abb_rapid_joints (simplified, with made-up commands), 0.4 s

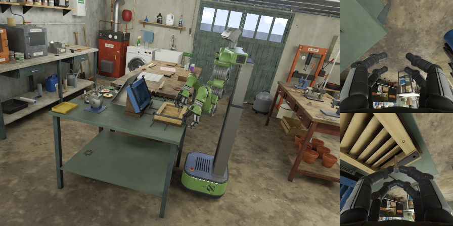R joints -61 8 48 68 133 123 55, 369 283 150, 26 32 -91, -78 62 -1, 8, tips 18 -12 145, 18 12 145, -18 5 145, -18 -4 145. L joints 75 -3 37 103 129 150 9, 241 619 159, 27 33 -90, -76 64 1, 40, tips 19 28 146, 18 -28 146, -18 -28 146, -18 28 146. Torso joints 687. Base. Camera 160 2053 833, 14 -91 -39, -97 -21 14
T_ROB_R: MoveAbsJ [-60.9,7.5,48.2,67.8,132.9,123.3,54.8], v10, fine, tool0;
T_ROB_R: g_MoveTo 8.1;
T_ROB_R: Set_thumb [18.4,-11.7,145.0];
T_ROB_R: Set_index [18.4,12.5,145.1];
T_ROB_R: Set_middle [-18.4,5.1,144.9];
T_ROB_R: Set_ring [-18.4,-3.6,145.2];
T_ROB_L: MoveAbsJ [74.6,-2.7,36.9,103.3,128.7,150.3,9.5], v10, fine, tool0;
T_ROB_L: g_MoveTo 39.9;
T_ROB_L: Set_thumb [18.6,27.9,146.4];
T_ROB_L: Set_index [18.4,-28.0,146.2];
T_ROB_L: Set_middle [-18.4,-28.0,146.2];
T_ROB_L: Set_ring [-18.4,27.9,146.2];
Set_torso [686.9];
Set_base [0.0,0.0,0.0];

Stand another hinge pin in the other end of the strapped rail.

T_ROB_R: MoveAbsJ [-66.2,16.1,40.5,62.0,138.4,115.2,58.8], v200, fine, tool0;
T_ROB_R: g_MoveTo 0.0;
T_ROB_R: Set_thumb [18.4,22.6,121.7];
T_ROB_R: Set_index [18.4,-34.4,108.5];
T_ROB_R: Set_middle [-18.4,-39.4,104.6];
T_ROB_R: Set_ring [-18.4,42.2,103.0];
T_ROB_L: MoveAbsJ [74.6,-2.9,37.1,103.4,128.6,150.5,9.4], v10, fine, tool0;
T_ROB_L: g_MoveTo 39.7;
T_ROB_L: Set_index [18.4,-27.5,146.9];
T_ROB_L: Set_middle [-18.4,-27.5,146.9];
T_ROB_L: Set_ring [-18.4,27.6,146.3];
